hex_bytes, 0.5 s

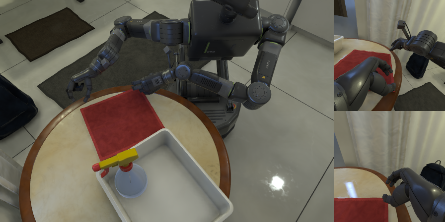R -367 842 646, -14 73 -67, -94 -30 -13, 30, tips 15 24 124, 24 69 125, 6 70 125, -10 40 66, -21 39 59. L -124 845 742, -60 66 46, 70 16 69, 30, tips 15 -25 124, 23 -70 125, 7 -70 125, -10 -40 66, -21 -40 59. Camera 1581, 0 82 57, 100 0 0

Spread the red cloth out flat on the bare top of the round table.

8537C98546C6685BDDADB800800800800800800800800800800800800800800800800800800800800800AF4800800800800800800800800800800800800800800800
